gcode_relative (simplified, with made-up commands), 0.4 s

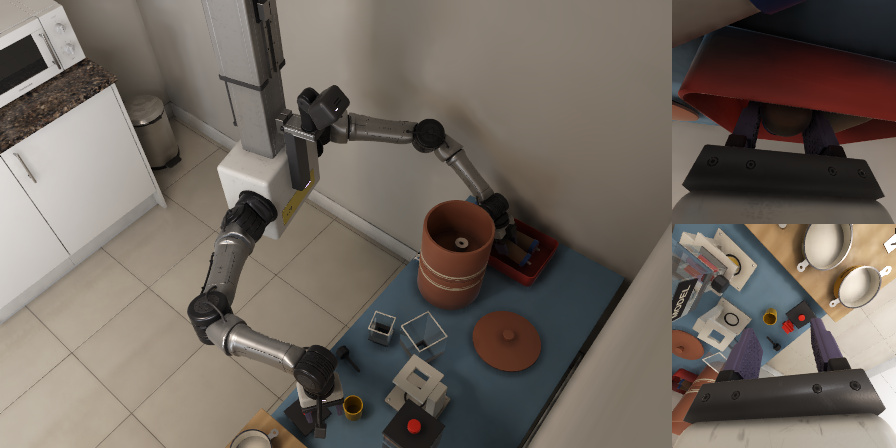R 511 -626 1118, 9 -11 -99, -77 -64 0, 58. L 740 286 755, 45 -11 -88, 23 97 0, 49. Base. Camera 816 -1030 2432, -31 54 -78, 89 45 -5

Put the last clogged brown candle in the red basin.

T2 G91 G1 X-4.7 Y1.9 Z-12.1 A0.4 B2.4 C0.0 S64.1
